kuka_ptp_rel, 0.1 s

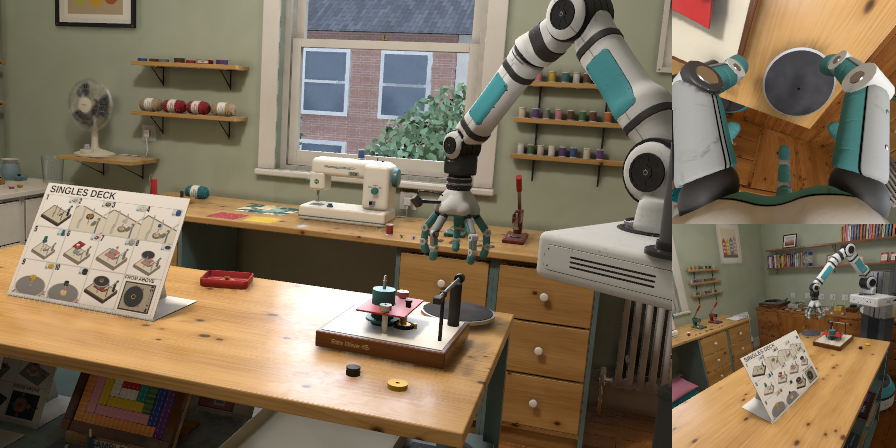R joints 7 33 105 0 42 81, 583 -61 176, -1 0 -100, 3 -100 0, 127, tips 0 -72 147, 68 -22 147, 42 58 147, -42 58 147, -68 -22 147. Torso joints 781. Base. Camera -571 1287 538, 75 -64 -17, -64 -77 5

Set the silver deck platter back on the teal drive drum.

PTP_REL {A1 1.23, A2 2.54, A3 -1.11, A4 0.18, A5 -1.51, A6 -3.57}
GRIP(147.9)
SET_thumb({thumb_x 0.0, thumb_y -3.6, thumb_z 0.1})
SET_index({index_x 3.4, index_y -1.4, index_z 0.1})
SET_middle({middle_x 2.0, middle_y 3.2, middle_z 0.1})
SET_ring({ring_x -2.1, ring_y 3.2, ring_z 0.1})
SET_little({little_x -3.3, little_y -1.1, little_z 0.1})
